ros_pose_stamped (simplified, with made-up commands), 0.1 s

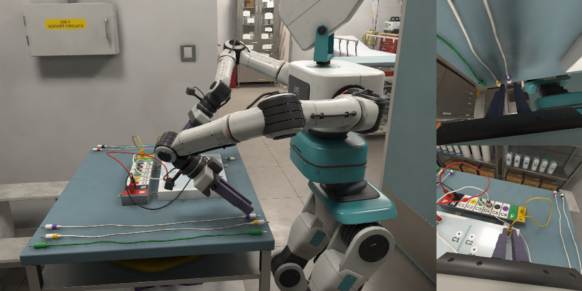R 539 -153 74, 67 4 -74, 5 -100 0, 13. L 352 252 39, -74 4 -67, -5 -100 0, 23. Base. Camera 530 1158 523, -11 -94 -32, -99 12 -2
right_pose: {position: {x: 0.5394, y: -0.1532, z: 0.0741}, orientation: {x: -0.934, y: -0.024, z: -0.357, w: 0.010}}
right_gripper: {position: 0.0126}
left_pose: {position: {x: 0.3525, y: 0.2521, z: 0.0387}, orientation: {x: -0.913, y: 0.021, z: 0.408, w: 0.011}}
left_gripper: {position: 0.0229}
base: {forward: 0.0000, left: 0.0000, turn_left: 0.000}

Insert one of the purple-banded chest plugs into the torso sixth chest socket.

right_pose: {position: {x: 0.5394, y: -0.1534, z: 0.0741}, orientation: {x: -0.934, y: -0.024, z: -0.357, w: 0.010}}
right_gripper: {position: 0.0000}
left_pose: {position: {x: 0.3526, y: 0.2521, z: 0.0387}, orientation: {x: -0.913, y: 0.021, z: 0.408, w: 0.011}}
base: {forward: -0.0001, left: 0.0000, turn_left: 0.000}
